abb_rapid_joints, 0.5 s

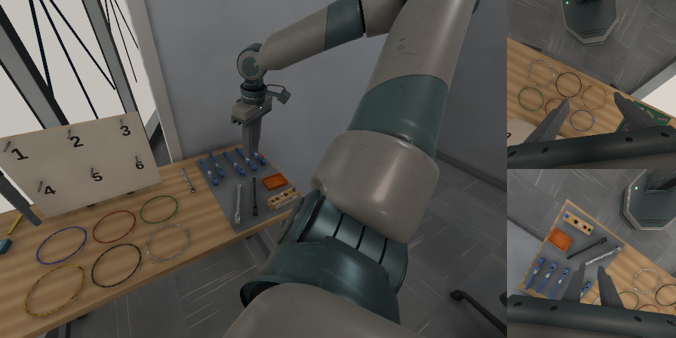R joints 17 124 -33 120 113 -61 18, 358 -586 234, 5 -1 -100, 14 99 0, 27. L joints 100 6 -83 83 -81 99 -101, 591 -73 284, 0 0 -100, 0 100 0, 99. Torso joints 691. Camera 93 -80 625, 35 -69 -63, -89 -45 0
T_ROB_R: MoveAbsJ [16.9,124.2,-32.9,120.5,112.6,-61.4,18.5], vmax, fine, tool0;
T_ROB_R: g_MoveTo 27.4;
T_ROB_L: MoveAbsJ [100.3,5.5,-82.7,83.1,-80.8,99.3,-101.0], vmax, fine, tool0;
T_ROB_L: g_MoveTo 98.7;
Set_torso [690.8];

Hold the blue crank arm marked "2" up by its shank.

T_ROB_R: MoveAbsJ [12.5,114.4,-38.2,103.0,106.0,-54.3,18.6], vmax, fine, tool0;
T_ROB_L: MoveAbsJ [95.6,5.6,-78.8,84.8,-78.1,91.5,-87.9], vmax, fine, tool0;
T_ROB_L: g_MoveTo 23.7;
